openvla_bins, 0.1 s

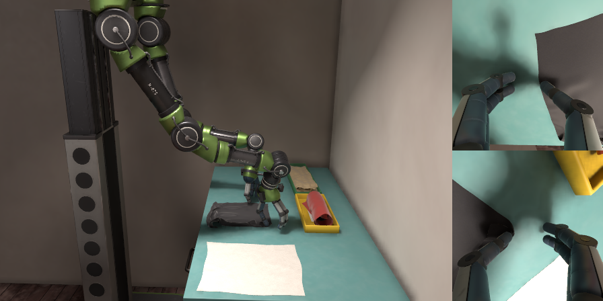R 177 270 1426, 19 97 13, 73 -5 -68, 50, tips 0 -34 145, 12 33 146, -12 33 147. L 111 201 1672, 6 91 41, -40 40 -83, 40, tips 0 29 146, 12 -28 146, -12 -28 146. Base. Camera 1491, -1 -96 -28

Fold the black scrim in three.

129 128 124 128 128 128 101 128 128 129 128 128 128 128 128 128 128 128 128 128 128 128 85 128 128 128 128 128 128 128 128 128 128 128 128
